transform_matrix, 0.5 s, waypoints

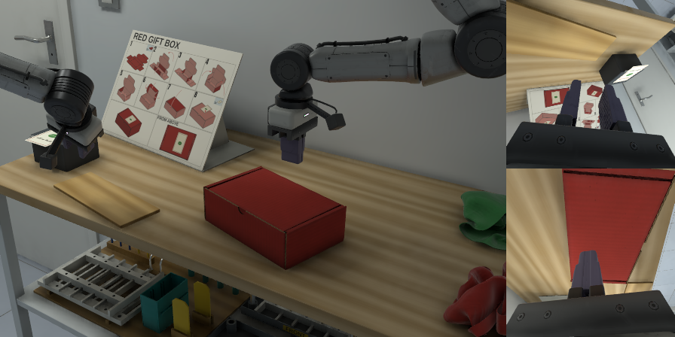R 98 -169 1012, 0 0 -100, -93 38 0, 0. L 83 269 1003, 56 29 -78, 12 90 42, 28. Base. Camera -956 -331 1472, 89 20 -42, 22 -98 0
right matrix: -0.379 -0.926 -0.001 0.098 -0.926 0.379 0.001 -0.169 0.000 0.001 -1.000 1.012; gripper: 0.000
left matrix: -0.823 0.122 0.555 0.083 0.326 0.901 0.286 0.269 -0.465 0.416 -0.781 1.003; gripper: 0.028
base: 0.000 0.000 0.000

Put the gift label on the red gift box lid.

right matrix: -0.589 -0.808 -0.001 0.085 -0.808 0.589 -0.001 -0.197 0.001 0.000 -1.000 1.014
left matrix: -0.409 0.261 0.874 0.116 0.777 0.603 0.184 0.348 -0.479 0.754 -0.449 0.997
